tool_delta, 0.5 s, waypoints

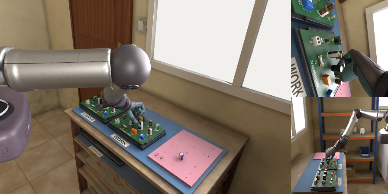R 4 535 788, 50 86 -11, 22 -1 97, 11, tips 15 28 124, 15 63 125, 6 45 63, -10 43 56, -22 42 51. Camera 1407, 3 45 89, 100 -6 0

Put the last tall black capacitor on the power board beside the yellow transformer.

R502499501501501501518t500488500i500514500m500497504r500496503l500500503
